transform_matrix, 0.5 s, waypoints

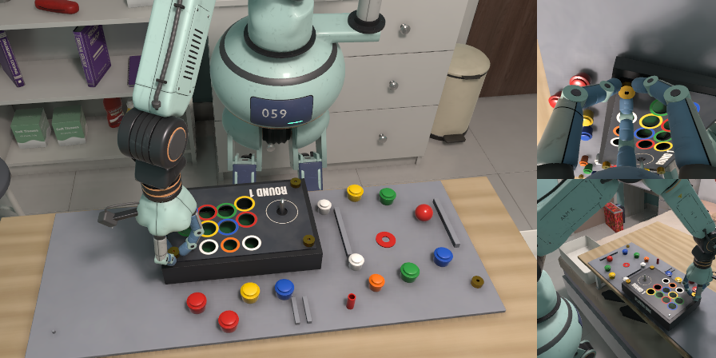R 487 -215 856, 1 -1 -100, -97 23 -1, 15, tips 0 -16 146, 14 8 146, -13 7 147. Base. Camera 1059 -87 1583, -71 4 -70, 5 100 1
matrix: -0.230 -0.973 0.006 0.487 -0.973 0.230 -0.007 -0.215 0.005 -0.008 -1.000 0.856; gripper: 0.015; thumb: 0.000 -0.016 0.146; index: 0.014 0.008 0.146; middle: -0.013 0.007 0.147
base: 0.000 0.000 0.000

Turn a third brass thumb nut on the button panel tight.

matrix: 0.463 -0.886 0.009 0.487 -0.886 -0.463 -0.001 -0.215 0.006 -0.008 -1.000 0.857; gripper: 0.030; thumb: 0.000 -0.022 0.147; index: 0.020 0.011 0.147; middle: -0.020 0.011 0.147
